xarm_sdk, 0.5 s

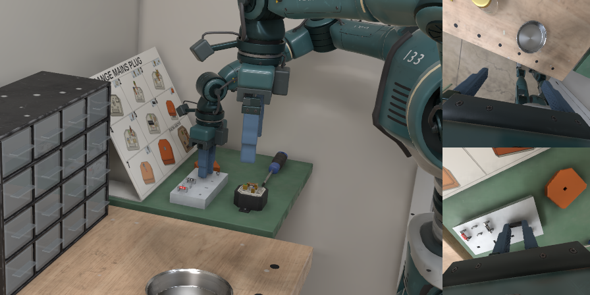R 504 -355 42, 0 0 -100, -31 -95 0, 23. L 364 262 341, 0 0 -100, 0 -100 0, 110. Base. Camera 304 1292 694, 10 -94 -34, -99 -13 7
right.set_servo_cartesian([504.4, -355.2, 41.6, 179.7, -0.1, -18.3])
right.set_gripper_position(180)
left.set_servo_cartesian([364.3, 261.7, 341.2, -180.0, 0.0, 0.1])
left.set_gripper_position(850)
base.move(0.0, 0.0, 0.0)

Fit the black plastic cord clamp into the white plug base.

right.set_servo_cartesian([471.8, -337.2, 71.5, 179.7, -0.2, -16.5])
right.set_gripper_position(146)
base.move(-0.2, -0.1, 0.0)
